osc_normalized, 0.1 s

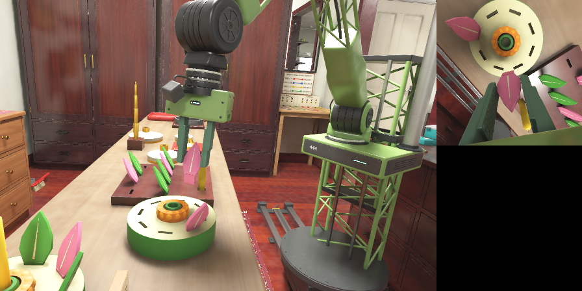R 928 217 911, 10 3 -99, 65 -76 5, 34. Base. Camera 1169 643 1077, -55 -79 -25, -83 56 7

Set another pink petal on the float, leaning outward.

[-0.016, 0.024, -0.010, 0.012, -0.016, -0.117, 0.34, 0.000, 0.000, 0.000]
